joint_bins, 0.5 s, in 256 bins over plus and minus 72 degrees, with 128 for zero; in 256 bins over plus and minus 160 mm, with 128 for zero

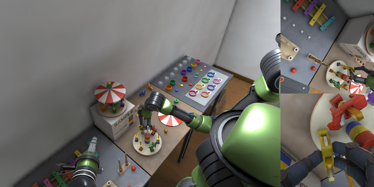R joints -28 9 106 -20 -86 -127, 512 0 92, -3 23 -97, -90 41 13, 10, tips 0 -13 145, 12 13 146, -12 14 146. L joints 51 12 135 86 -107 130, 437 368 337, 52 -27 -81, 44 -73 52, 126, tips 0 75 145, 12 -74 147, -12 -74 147. Torso joints 584. Base. Camera 123 457 934, 48 -53 -70, -75 -67 0

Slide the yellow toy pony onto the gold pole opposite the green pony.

128 128 127 128 130 129 0 128 126 129 128 130 129 128 129 129 128 128 128 128 128 128 255 128 128 128 128 128 128 128 128 128 128 128 128 128
